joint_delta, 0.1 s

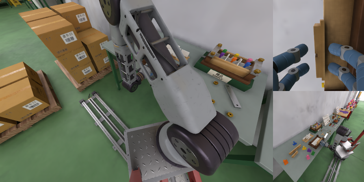R joints -22 54 131 -101 91 6, 774 -67 79, 56 -83 0, 1 0 -100, 32, tips 18 -24 147, 18 24 146, -18 24 147, -18 -24 147. Torso joints 381. Base. Camera 292 175 519, 54 -12 -83, -21 -98 0

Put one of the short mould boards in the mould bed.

R507501498494500499499t500500500i500500500m500500500r500500500 B500500500
